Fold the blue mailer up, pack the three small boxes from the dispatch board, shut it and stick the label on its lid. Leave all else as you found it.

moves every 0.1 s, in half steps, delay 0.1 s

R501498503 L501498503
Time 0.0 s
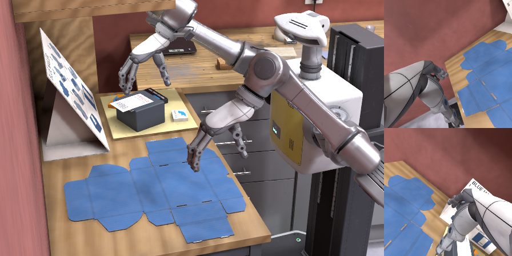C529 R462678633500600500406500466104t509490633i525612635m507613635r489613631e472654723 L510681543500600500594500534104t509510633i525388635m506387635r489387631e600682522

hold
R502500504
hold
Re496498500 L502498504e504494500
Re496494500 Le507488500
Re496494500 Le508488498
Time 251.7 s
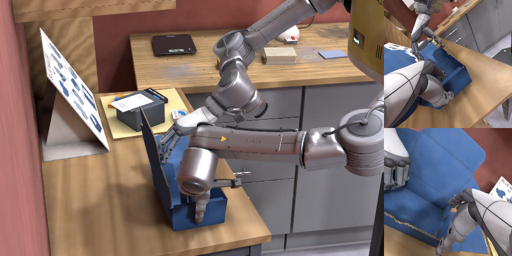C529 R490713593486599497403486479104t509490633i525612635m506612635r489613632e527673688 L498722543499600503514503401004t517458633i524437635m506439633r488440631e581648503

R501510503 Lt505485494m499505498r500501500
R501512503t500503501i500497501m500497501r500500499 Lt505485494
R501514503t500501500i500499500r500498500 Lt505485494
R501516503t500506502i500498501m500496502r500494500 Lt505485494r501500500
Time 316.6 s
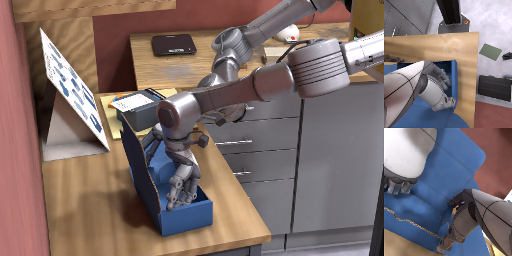C529 R476713587483598494407482467102t509492634i525608636m506612635r489608632e525670686 L485713540467580450456440433028t515472634i525427635m507428635r489428631e557617519

R502514501t500519503i500491502m501494501 L501504498497492501500
R504514502t500517502m500492501r500499500 L499504497496486503500e492500511
R504512502t500515502i500496501 L499504497496484503500t500496500i500501500m500501500r500503500
R504510502t499512501 L501504498495484502500t501492498i500504499m500502499r500506500
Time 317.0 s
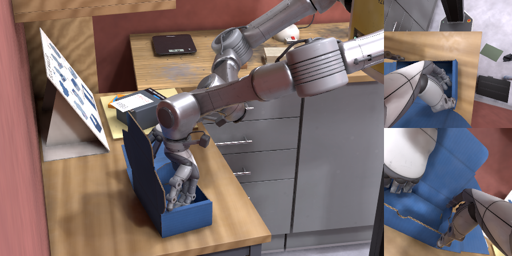C529 R476714588484599494407483467088t510502636i525600638m507614634r489605631e525670687 L485714540470578445463438431029t515473634i525427635m507428635r489427631e557616520

R504510500t499511501 L501504498495482502500t501492498
Rt499511501 L502506496496484503500t500493498
Rt499510501 L504506497496494503500t500494499m500501500
Rt499510501 L505506498495504502500t500494499
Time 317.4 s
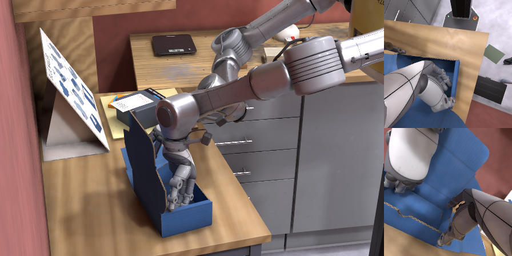C529 R477714588484599494407483466087t511503636i525599638m507615634r489605631e525670687 L485714539474576440471435430025t515471633i525429635m507430634r489433631e556616521

R503510499t499510501 L504506497494508503500t500494499
Rt499510500 L504508497494508503500t500494499
Rt499510500 L505508498495508502500t500494499
Rt499509500 L505510496495510502500t500495499i500501500
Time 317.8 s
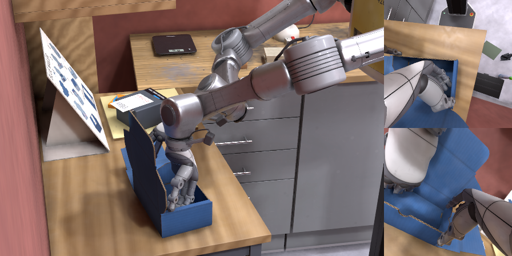C529 R477714588484599494407483466087t511504636i525599638m507615634r489605631e525670687 L485714540469572438469431435025t515472634i524430634m507430635r489433631e556616521

Rt499509501 L505510496495510502500t500496499m500499500
Rt499509501 L506510494496508500500t500496500i500499501
Rt499509501i500499500
Rt499509500 Lt501493499i501499500
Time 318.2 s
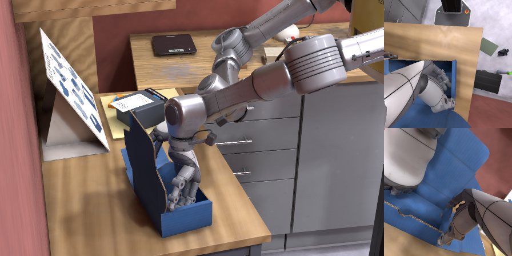C529 R477714588484599494407483466086t511504636i525598638m507615634r489605631e525670687 L485715540465570438466429438028t515473634i523429634m507430635r489433631e556616521

Rt499509500 Lt501494499i501499500
Rt499509500 Lt500495499
R501510498503502495500t499509501i500501500 L503506495500500500500i501499501
R500510496503506495500t499507500r500499500 L502504496497494501500
R502510492500510496500t499506500i500502499 L501502498496486500500t501494499i501500500
R500512491500510496500t499506500 L503500499498484499500
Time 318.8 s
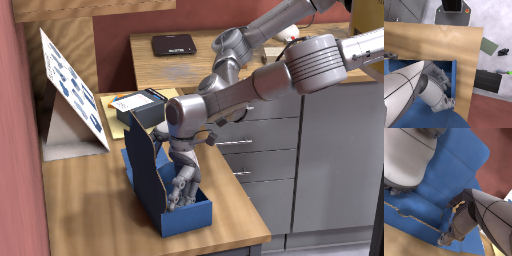C529 R477714587484599495406483469087t511503636i525599638m507615634r489605631e525671685 L485715540467569436469428438028t515473634i524429635m507430635r489433631e556616522

R500512491501510494500t499506500 L503498499500484500500t500496499i501499500
R500512491501512494500t499505501i500502500m500493502r500499500 L503496499506488497500
R501514489501512494500t499504501i500503500 L502496496515494494500t500498500
R499514490501510494500t499501500i500503499m500495502r500501500 L501498494517496493500
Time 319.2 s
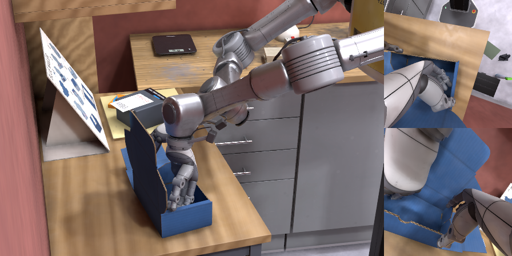C529 R477714585484599496404483477091t510499635i525602637m507612634r489604631e526672681 L486714540475573436474432432026t515471634i524428635m507430635r489433631e556616522

R499514490501510494500t499497499i500505498r500504500 L502498492515496492500t500497500i500501500e501504498
Rt499495499i500506499m500497502r500505500 L500498496509498496500t500498500
Lt500499500i500501500
Rm500497502
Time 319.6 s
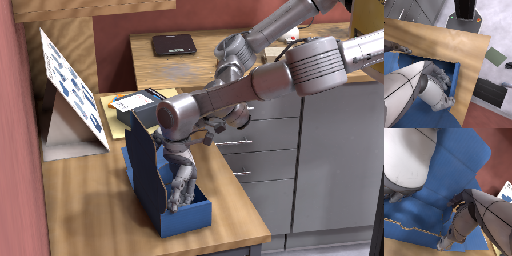C529 R476714584483598497403483481099t509494634i525608636m506611634r489608631e527672678 L486714539478578441474438426026t515470634i524427635m507430635r489433631e556616521

Rm501497502 Li500501500m500499501
Lt500501500
Rm501496502
L498502499
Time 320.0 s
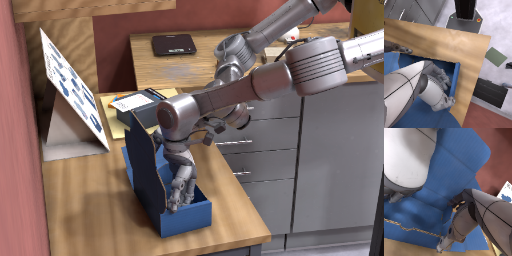C529 R476714584483598497403482481100t509493634i525609636m506610634r489609631e527672678 L486714539478578441474438426027t515471634i524427635m507429635r489433631e556616521

L497502496501502498500
Rm500495503 L499504497500506500500i501500500
L500508500497508501500
L502512501497508501500i500499500
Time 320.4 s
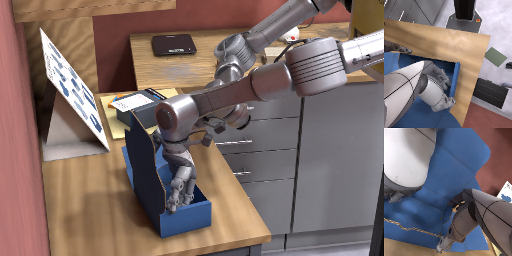C529 R476714584483598497403482481099t509493634i525609636m506610635r489609631e527672678 L486714539477578442472438427028t515472634i525427635m507428636r489433631e556617521

L504514502497508501500t500499500i499500500
Rt500502500m500498501r500498500 L502514501497508501500
Rt500507501i500497500m500498500r500496500 L502516501497508501500i501500500m500501500r500496500
Rt500511502i500495501m500496500 L502516501500508500500t501491498i501502499m500502499r500499500
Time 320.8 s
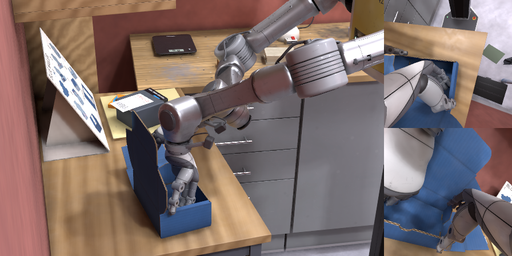C529 R477714584483598497403482481097t509495634i525607636m506610635r489607631e527672678 L486716539472576441468435431034t514478635i524427635m507429636r489432631e557618521

Rt500509502m500496501 L502514501501510498500t502485497i501504499m500503499r500501500
Rt500506501r500498500 L501512498501510498500t502481497m500503499
Rt500503500i500501499 L502512496502508496500t502481497i501504500
Rt500503500 L502512496503508495500t502481497i500506499
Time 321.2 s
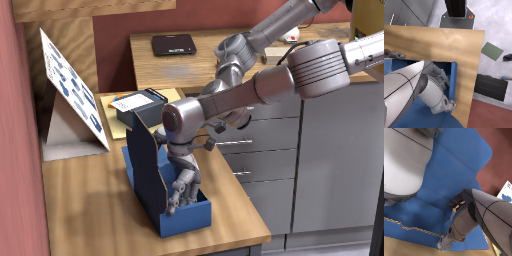C529 R477714584483599497403483481093t510498635i525604637m506611634r489604631e527672678 L486716539469576443466435432033t514479635i524426635m507432634r489433631e557618520

Rt500502500i500502499m500496501 L502514496501510494500t502482497
Rt500501500i500502500 L502514496500510496500t502482497
Rt499500500i500502500m501497501 L502514496500510496500t502482497
Lt502482497
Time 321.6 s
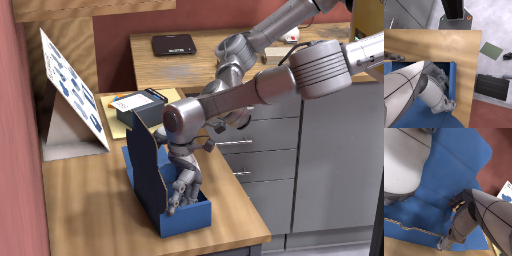C529 R477714584483599497403483481096t510496634i525606636m506610634r489603631e527672678 L486716539467577446462436433033t514479635i522426635m507432634r489433631e558618519

Ri500501500 Lt502481497
Rm500497502r500499500 L501514498500504496500t502482497
Lt502482497
Lt502482497
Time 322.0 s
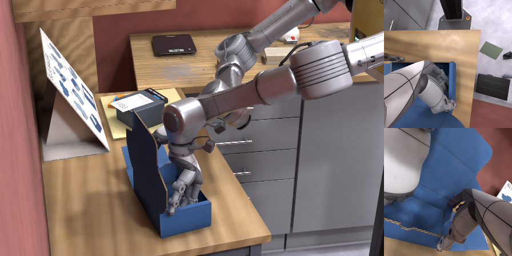C529 R477714584483599497403483481097t510496634i525608636m506610634r489603631e527672678 L486716539467578446462437433033t514479635i522426635m507432634r489433631e558618518

Lt502481497
Lt502481497
R497512501501502494500t500499500r500501500 Lt502481497
R498512499501504494500m500498502r500504500 Lt502482497
R497510496501506494500t500498500i500501500m500500502r500507500 Lt502482497
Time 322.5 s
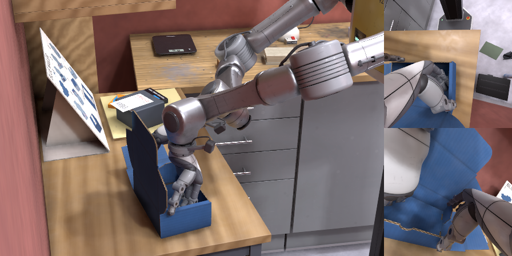C529 R476714584483599497403483483098t509494634i525608636m506610634r489604631e527672677 L486716539467578446462437433033t514479635i522426635m507432634r489433631e558618518

R497508496501506494500 Lt502481497
R497508496501506494500t500498500i500502500m501501501r500504500 Lt502481497
R496508495501506494500 Lt502481497
Rm501502501 Lt502481497
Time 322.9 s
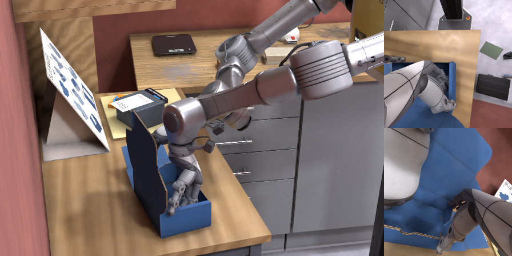C529 R476713583484599498402484487102t509491633i525610636m506609635r489611631e527672674 L486716539467578446462437433033t514479635i522426635m507432634r489433631e558618518

R498508499500502496500 Lt502482497
Rm501503501 L501514498t502482497
Rt500502501 Lt502482497
Rm501504501 Lt502480496i502508498
L501514498496504498500t503469492i501513496m499504498
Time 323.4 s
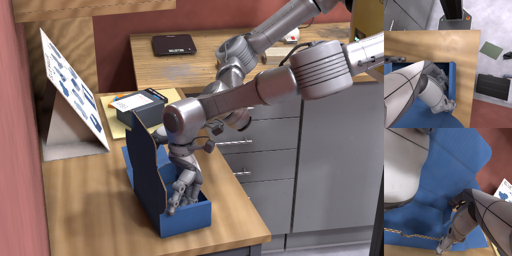C529 R476713583484599498402484488103t509490633i525610636m506609635r489611631e527672674 L486716539467578446462437433033t514479635i522426635m507432634r489433631e558618518

Rm500499501r500498500 L500516500493506501500t505458486i501520494m499507497
Rt500506501i500498500m500497500r500494500 L500518500490506501500t505459486
Rt500509502i500496501m500496500 L498520499490506501500t505459486
Rt500506502i500498501 L498522499488508501500t505460486
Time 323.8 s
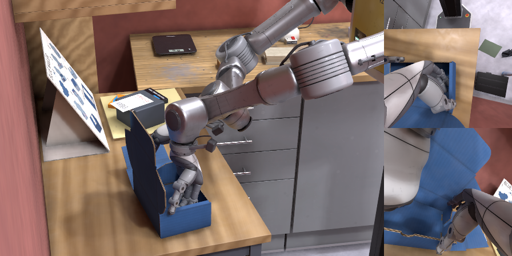C529 R476713583484599498402484488100t509492634i525608636m506609635r489606631e527672674 L486716539464574443464433435029t514477634i523426635m506439632r489433631e558617519

Rt500505502i500499501m500495501r500497500 L500522500488508501500t505459486i500520494
Rt500504501 L500522500t505460487i500519495m500499501e487500520
Rt500508502i500498500e501500498 L498522499495506497500t504462488i500518495e479484530
Rt500507502 L498520499t504463489i501517496e478480532
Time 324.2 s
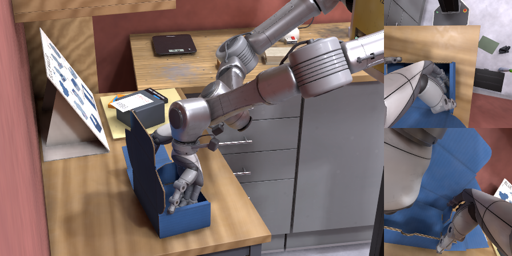C529 R476713583484599498402484488099t509493634i525606637m506609635r489603631e527672674 L486716539461571441465429439029t514478635i522427635m506439632r489433631e556614521

Rt500505501i500501500 L500520500493506496500t504464489i501516496m500499500e483492527
Rt500505501 L500522500491506500500t504467490i501514496m500498500e486506522
Rt500507502i500499500 Lt503473493i501511497m500497501
Rt500511503i500497501m500494501 Lt502479495i502507498m500496501
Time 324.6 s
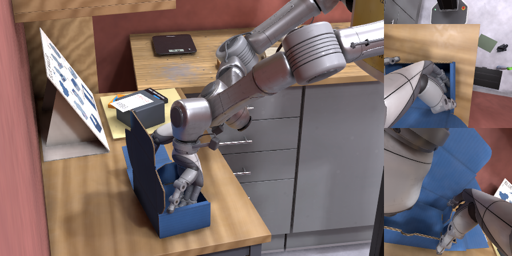C529 R476713583484599498402484488100t509492633i525607637m506609635r489603631e527672674 L486716539459567438466426442030t514479635i522428635m506437632r489433631e554611524

Rt500512503i500497501 Lt502484497i502504499m501495502
Rt500511502 Lt502485498i502502500
Rt500512503m500493501 L500518496497504496500t502485498
Rt500512502 Lt502484498
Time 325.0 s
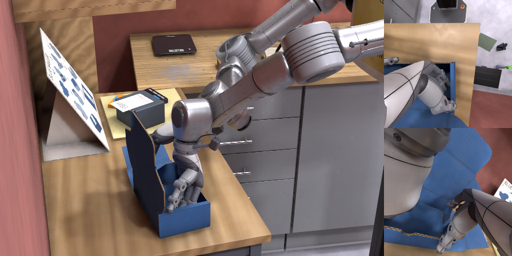C529 R476713583484599498402484488096t509494634i525603637m507609635r489603631e527672674 L486717540459567438466426442035t513481635i523429635m507432634r489433631e554611524

Rt500507501i500501499
Rt500505501i500502499m500496501
Rt499502501i500504499
Rt500501500i500506498
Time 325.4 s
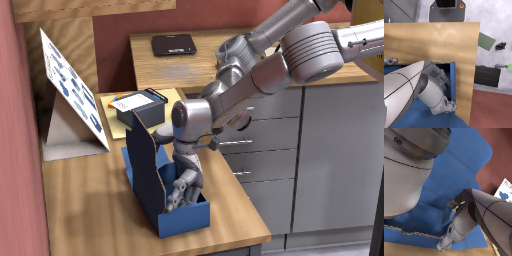C529 R476713583484599498402484488094t509494634i525602638m507608635r489603631e527672674 L485717540458566438465425443036t513482635i523429635m507431634r489433631e554611524

Rt500501500i500507498m500497500
Rt500505501i500503499
Rt500506501i500502499m500496500
Rt500504501i500503499m500497501
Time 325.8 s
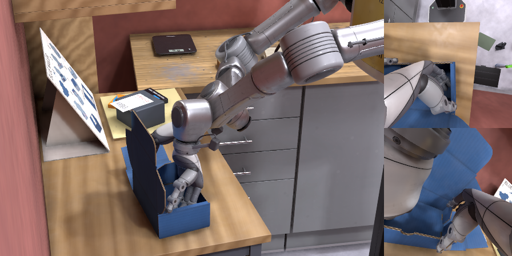C529 R476714583484599498402484488095t509494634i524603637m507607634r489603631e527672674 L485717540458566438465425443036t513482635i523429635m507431634r489433631e554611524

Rt500502500i500505498
Rt500501500m500497501
Ri501507498
Rt499500500m500498501
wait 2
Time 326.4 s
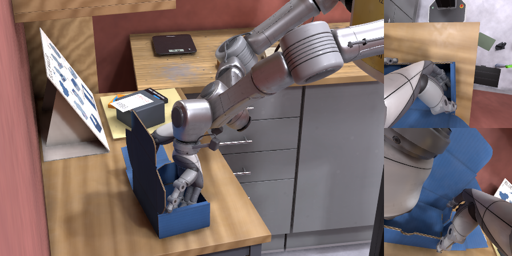C529 R476714583484599498402484488096t509493634i525604637m507608634r489603631e527672674 L485717540458566438465425443036t513482635i523429635m507431634r489433631e554611524

hold
hold
R501512503500496504500
R502516505498492512500t500499500i500506498m500500501r500503500
R503518506497492514500i500507498m500503501r500507500e504510522
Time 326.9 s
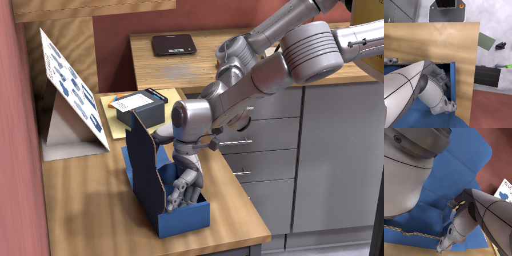C529 R476714583480598497403480486096t509493634i525604637m507607634r489603631e528673676 L485717540458566438465425443036t513482635i523429635m507431634r489433631e554611524

R502520505497492514500t500499500m500504501r500508500e503508520 L501516494500502496500
R502520505497492514500t500499500m500503501r500506500
R502520505498492512500m500500501
R501514503498496508500i500503499
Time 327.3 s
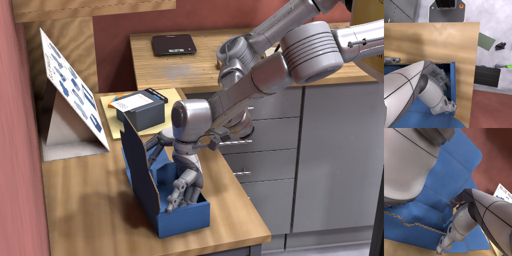C529 R476717584466594493408466481104t509491633i525608636m507615635r489612631e529675680 L485717540458566438465425443036t513482635i524429635m507431634r489433631e554611524

R500510500m500496501
Rm500495501
Rm500494501
Rm500493501
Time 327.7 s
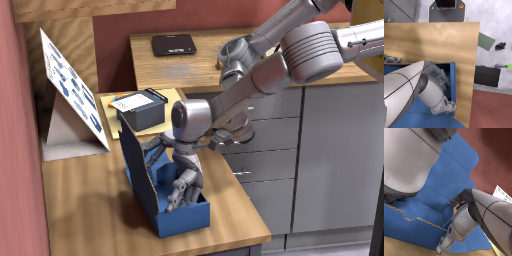C529 R476717584464593492409464481104t509491633i524609636m507616635r489612631e529675681 L485717540458566438465425443036t513482635i524429635m507431634r489433631e554611525

R501508498m500492501
R503508499
R504510500m500491502
Rm500490502
R504510500
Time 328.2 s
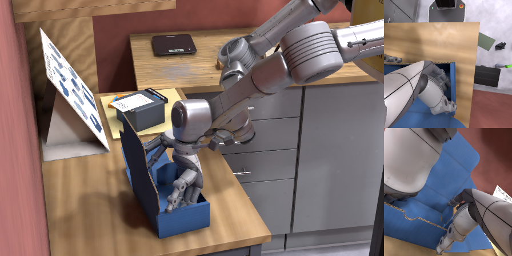C529 R476717584464593492409463481104t509491633i524609636m507615635r489612631e530676681 L485717540458566438465425444036t513482635i524429635m507431634r489433631e554611525

R504512500m500489502
Rm500489502
Rm500488502
R500510500m500487502
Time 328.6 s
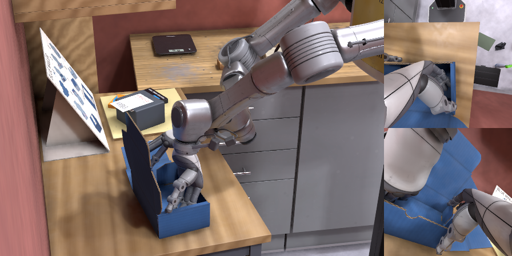C529 R477717584464593492409463481104t509491633i524609636m507614635r489612631e530676681 L485717540458566438465425444036t513482635i524429635m507431634r489433631e554611525

hold
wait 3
Rm500489501
hold
hold
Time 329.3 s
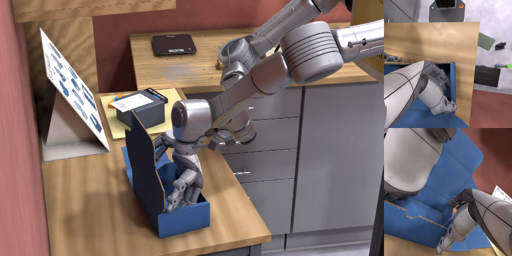C529 R477717584464593492409463481103t509491633i524609636m507611635r489612631e530676681 L485717540458566438465425444036t513482635i524429635m507431634r489433631e554611525

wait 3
L500506496
Rm499490502 L497496496
L496488500
Rm500491502 L496484503502500496500
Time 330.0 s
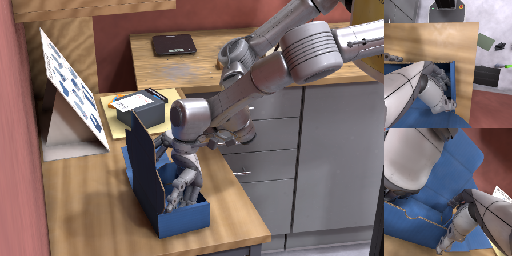C529 R477717584463593492409463481102t509491633i524609636m505610635r489612631e530676681 L484715539459567438464426443029t515474634i524426636m507431634r489433631e554610524

Rm501492502 L500482504508492493500t501489498
L504482505515482490500t501492499i500504499r500501500
L506484501517474489500t500495499m500501500
Rm501492502 L506486501519472490500t500497500i500502500m499500500r500496500
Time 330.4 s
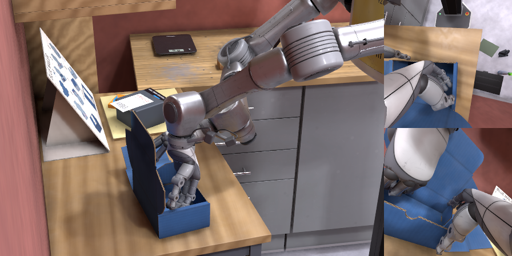C529 R477717584463593492409463481102t509491633i524609636m506610635r489612631e530676681 L486712540473576441469435431017t516465633i524431634m507432634r489433631e555609523

Rm501493502 L507490499520470493500t499505502i500498501m500497501r500495500
Lm500497501
L503500499503494499500
hold
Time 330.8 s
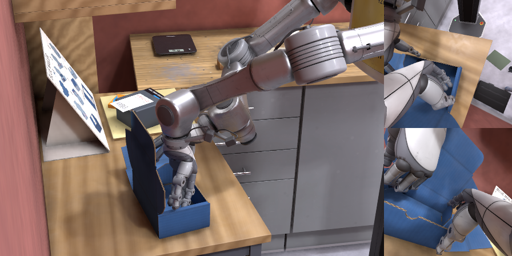C529 R477717584463593492409463481102t509491633i524609636m506611636r489612631e530676681 L487711540481581444475441423024t515469635i525429635m507429635r489429631e556610522

Rm501494501
R499500502500500500500
Rm500494501
R502500501
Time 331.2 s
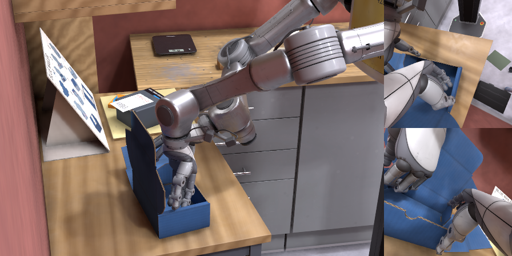C529 R476717584462592492410461481101t509491633i524609636m507607636r489612631e530676681 L486712540481581444475441423024t515470635i525429635m507429635r489428631e556610522

Rm500498500
Rm500499500
R504504502500500496500m500499500 L504498502499498502500
R505510503500500491500m499500500 L504498502496496503500
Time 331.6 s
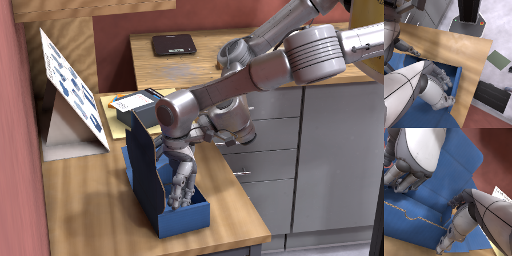C529 R477717584464593492409463481102t509491633i524609636m507610635r489612631e530676681 L487711540481580443477440423024t515470635i525429635m507429635r489428631e556610521

R506514501501500489500 L504496502496490503500m500499500r500499500
R504516502m500498501 L506496501505480498500
L505498498514472496500t500501500i500499500
L505500496519470494500
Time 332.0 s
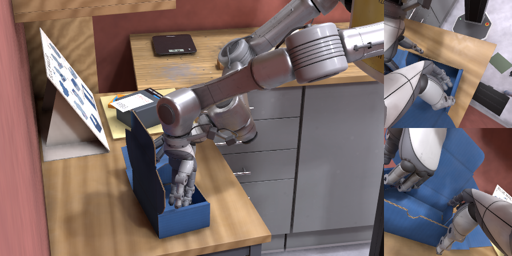C529 R478717584465593493409464481104t509491633i524609636m506614634r489612631e530676681 L488711540491583446489445417025t515470635i525428635m507428635r489428631e557610521

Rm501494502 L505502496521470495500
R499512502 L505504496521470500500
Rm501494502 L503506495521472502500
Rm501493502 L502508492523472503500e517518477
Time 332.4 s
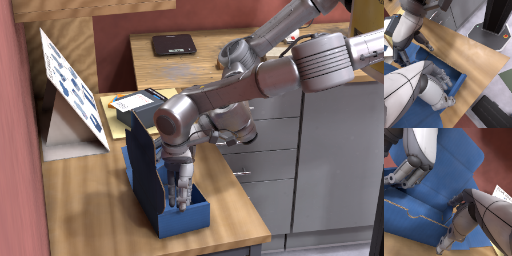C529 R478717584465593493409464481104t509491633i524609636m506614634r489612631e530677681 L489712539501590457505457410026t515471635i525428635m507428635r489428631e560614516

L504510493524472502500e515518481
L501510494524474502500
Rm501492502 L500512496525476504500t500499500i500501500m500501500r500501500
Rm501492503 L503518495528480506500
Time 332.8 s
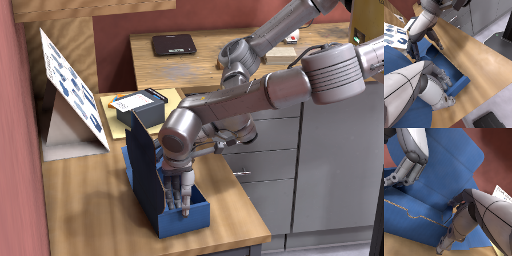C529 R477717584465593493409464481104t509491633i524609636m507613635r489612631e530677681 L490715539506597478526477406025t515470635i525429635m507429635r489428631e564618510

L503522495531484510500i500502500m500501500r500501500
L501526494533486511500i500501500r500501500
Rm500492502 L498524495529490509500t501497500i500502500m500503500r500502500
Rm500491502 L501516498515494506500t501495499m500501500r500503500
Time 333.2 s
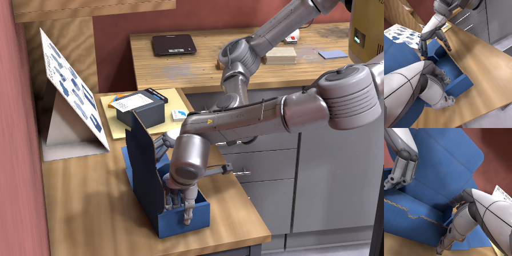C529 R478717584464593493409464481104t509491633i524609636m507613635r489612631e530677681 L490720538501600498535498406023t515469635i525430635m507430635r489429631e571628505

L500506500504498502500t500498500i501500500r500501500
Lt500497500i500503500m500503500r500502500
L500500500t500495498i500503499m500502499r500505500
Lt500499500i500501500m500501500r500502500
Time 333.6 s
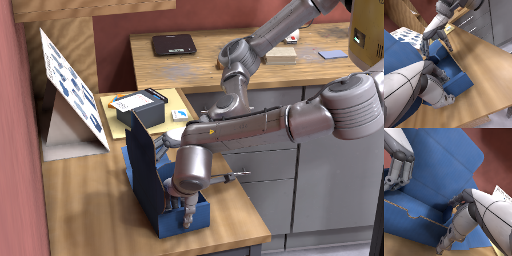C529 R477717584464593492409464481104t509491633i524609636m506613635r489612631e530676681 L490721538500600500536500407015t516464634i525433635m507433635r489433631e572630504

Rm501491502 L501500498t500498500i500502500m500503500r500502500
Rm501490502 L500502500t500499501i500503501m500504501r500504500
L500502500t501496500i500505500m500505500
Rm500490502 Lt501496500i500501500m500500499r500505500
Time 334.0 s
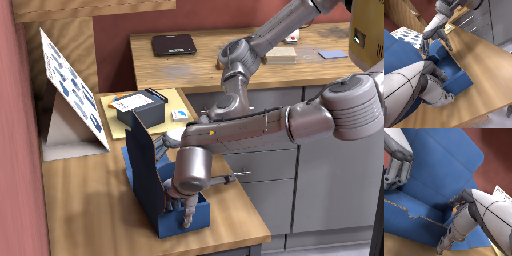C529 R477717584464593493409464481104t509491633i524609636m507613635r489612631e530676681 L490721538500600500536500407009t517461634i525436636m507436636r489437631e572630504

L501500498t501496500m500499499r500499500
Lt501496500
R501508503t500499500i500503499r500501500 L501502498t500494498i499505499m500502500r500502499
R501496503 L500504500t501484493i498513496m500506498
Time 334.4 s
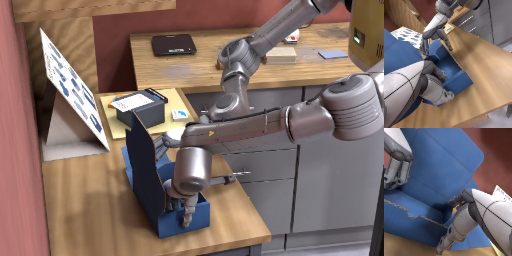C529 R478717584465593493409464481104t509491633i524610636m507613635r489612631e530676681 L490721537500600500536500407007t517458634i525435636m507434635r489435632e572630504

R501480503 L501506503t503475488i497519493m499510496r500505498
R501468503 L504508502t503473487r500505498
R503460504t500502501i501500500m500501499r500497500e484480500 L504508502t503473487i498517493
R500458504t500504501m500504498 Lt503473488m500508497
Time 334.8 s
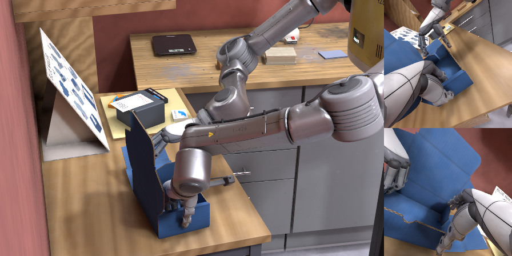C529 R478710585467594493408466481099t509492634i525610636m507605637r489611631e528674682 L489722537500600500536500407003t517457633i525437635m506437634r489437631e572631504

R498458504t500499500i500502500r500499500 Lt502474488
R498460504t500501500i500500499r500497500 Lt502473487
R500460504t501504500i500498500m500498500r500495500 Lt502473487
R499460506t501503500i500495500m500497500r500495500 Lt502473487
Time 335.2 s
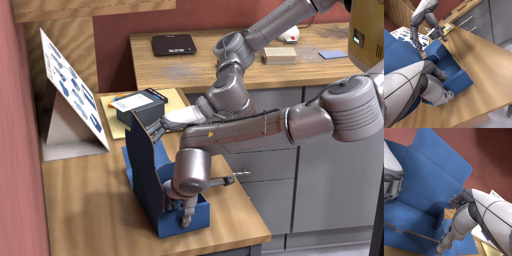C529 R477703585468594493408467481099t509493634i525609635m507607635r489608631e526671682 L489722537500600500536500407003t517457633i525437635m506437635r489437631e572631504

R496464507500494500500i500495500m500497500r500496500 Lt502473488
R494476511500480500500i500496500e482474533 Lt502474488
R491486516501468498500t500503500i500498500m500498500r500498500 Lt502474488
R492490519501464498500t500502500m499500500 Lt502474488
